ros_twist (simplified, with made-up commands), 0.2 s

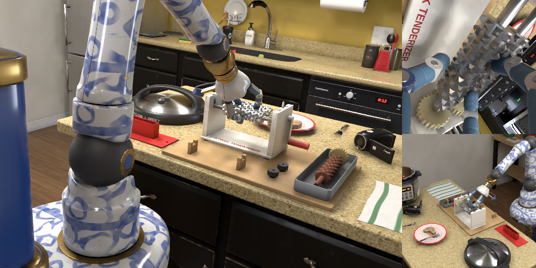R 568 -30 125, 68 -7 -73, 73 3 68, 50, tips 0 -32 151, 26 21 150, -27 19 150. Base. Camera -429 -481 438, 81 47 -34, 53 -85 8

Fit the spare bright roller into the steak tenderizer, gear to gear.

twist: {linear: {x: 0.000, y: 0.000, z: -0.003}, angular: {x: 0.00, y: 0.00, z: 0.00}}
gripper: {position: 0.077}
thumb: {thumb_x: 0.000, thumb_y: -0.025, thumb_z: -0.013}
index: {index_x: 0.014, index_y: 0.001, index_z: -0.002}
middle: {middle_x: -0.012, middle_y: 0.006, middle_z: -0.002}
cmd_vel: {linear: {x: 0.000, y: 0.000}, angular: {z: 0.00}}
